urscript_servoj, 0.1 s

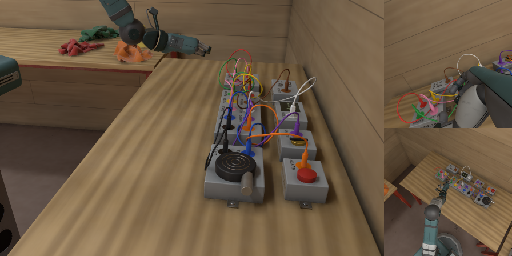R joints 55 38 114 -40 72, 466 -517 176, 85 -22 -47, -25 -97 1, 26, tips 16 18 106, 16 75 108, 6 43 74. Torso joints 681. Base. Camera -618 -833 481, 85 27 -46, 30 -95 0
servoj([0.9608, 0.6704, 1.9865, -0.7049, 1.2564])
rq_move(187)
set_thumb([0.016, 0.018, 0.106])
set_index([0.016, 0.075, 0.108])
set_middle([0.006, 0.043, 0.074])
set_torso([0.681])
set_base([0.000, 0.000, 0.0000])

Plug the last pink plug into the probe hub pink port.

servoj([0.9589, 0.6283, 1.9991, -0.6730, 1.2567])
set_index([0.017, 0.075, 0.108])
set_base([0.000, 0.000, -0.0003])
